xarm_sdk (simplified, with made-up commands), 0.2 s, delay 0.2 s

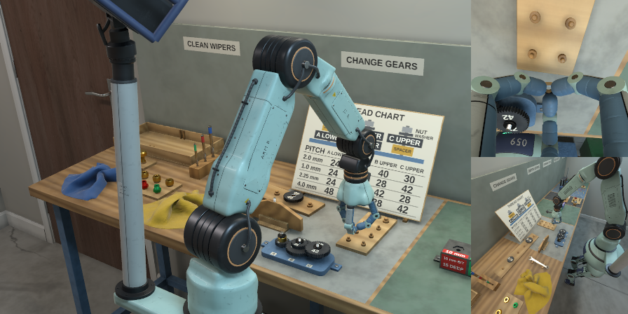R 417 -82 63, -1 -1 -100, -38 -93 1, 8, tips 0 -13 132, 10 5 132, -10 6 132. Base. Camera -774 -639 863, 72 56 -40, 59 -80 -7
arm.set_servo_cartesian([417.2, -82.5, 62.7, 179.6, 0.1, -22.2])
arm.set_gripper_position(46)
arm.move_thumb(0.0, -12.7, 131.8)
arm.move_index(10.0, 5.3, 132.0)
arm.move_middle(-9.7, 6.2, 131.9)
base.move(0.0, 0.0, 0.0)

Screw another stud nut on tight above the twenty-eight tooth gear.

arm.set_servo_cartesian([407.9, -72.0, 83.7, 180.0, 0.0, 20.4])
arm.set_gripper_position(0)
arm.move_thumb(0.0, -10.5, 129.9)
arm.move_index(5.7, 3.4, 129.4)
arm.move_middle(-6.0, 2.8, 128.6)
base.move(0.1, 0.0, 0.0)
